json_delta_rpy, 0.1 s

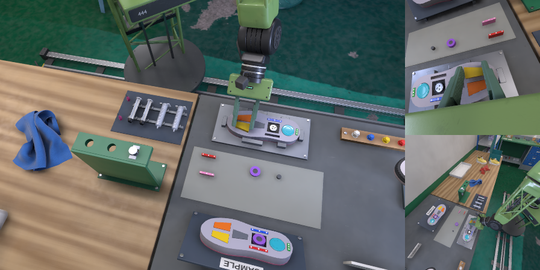R 822 2 44, 57 -48 -67, -65 -76 -1, 37. Base. Camera 1100 -223 723, -41 15 -90, 45 89 -5

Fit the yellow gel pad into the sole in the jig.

{"arm": {"grip": 0.30}}
